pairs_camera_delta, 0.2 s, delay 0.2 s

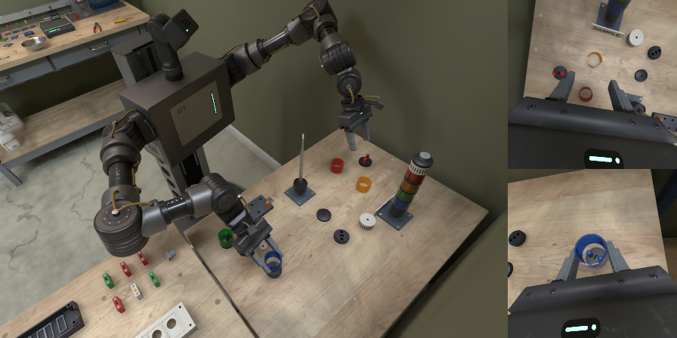R 55 267 836, 61 78 15, -65 60 -48, 49. L 356 -91 970, 32 83 46, -77 51 -39, 62. Base. Camera 862, -8 -67 -73

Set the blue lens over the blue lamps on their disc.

R: position x=+2 y=+19 z=+20 rotation rx=+0.2 ry=+0.4 rz=-0.4 grip=-2 | L: position x=+0 y=+0 z=+0 | base forward=+0 left=+0 turn_left=+0.0
